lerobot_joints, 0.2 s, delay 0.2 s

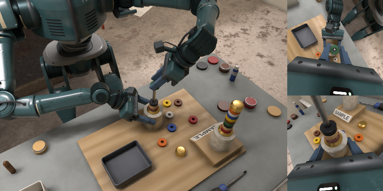R joints 59 15 -84 97 -141 36 -155, 448 168 70, 34 78 -53, 92 -40 1, 71. L joints 95 47 -86 87 -53 93 -80, 450 172 234, -31 -47 -82, -84 55 0, 30. Torso joints 363. Base. Camera 932 -81 784, -60 27 -75, 40 92 0
{"right_j1.pos": 59.2, "right_j2.pos": 14.5, "right_j3.pos": -84.2, "right_j4.pos": 97.4, "right_j5.pos": -141.1, "right_j6.pos": 36.3, "right_j7.pos": -155.2, "right_grip.pos": 65, "left_j1.pos": 95.4, "left_j2.pos": 47.4, "left_j3.pos": -85.8, "left_j4.pos": 86.6, "left_j5.pos": -52.5, "left_j6.pos": 93.5, "left_j7.pos": -80.0, "left_grip.pos": 27, "t1.pos": 362.7, "forward.pos": 0.0, "left.pos": 0.0, "turn_left.pos": 0.0}

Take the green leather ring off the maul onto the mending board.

{"right_j1.pos": 59.3, "right_j2.pos": 14.5, "right_j3.pos": -84.1, "right_j4.pos": 97.5, "right_j5.pos": -141.1, "right_j6.pos": 36.4, "right_j7.pos": -155.2, "right_grip.pos": 56, "left_j1.pos": 97.8, "left_j2.pos": 53.5, "left_j3.pos": -84.9, "left_j4.pos": 87.0, "left_j5.pos": -51.0, "left_j6.pos": 97.5, "left_j7.pos": -80.3, "left_grip.pos": 1, "t1.pos": 361.7, "forward.pos": -0.1, "left.pos": 0.0, "turn_left.pos": 0.0}
